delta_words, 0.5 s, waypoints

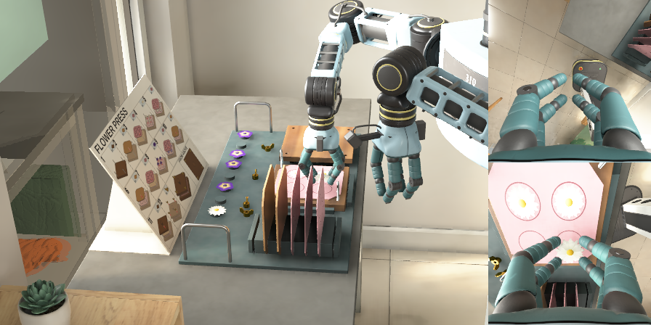R 139 956 1717, 0 100 0, 99 0 -17, 25, tips 18 -20 131, 19 21 131, -19 22 131, -19 -20 131. L 223 712 1215, 0 100 0, -27 0 96, 8, tips 19 12 131, 19 -12 131, -19 -12 131, -19 12 131. Base. Camera 1028, -2 47 88, 100 5 0

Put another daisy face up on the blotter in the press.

R left 2 down 18 tipaway 0 close 15t500503499i500497499m500497499r500502499 L right 0 tipaway 0 close 1t500500500i500500500m500500501r500500500 B500500500
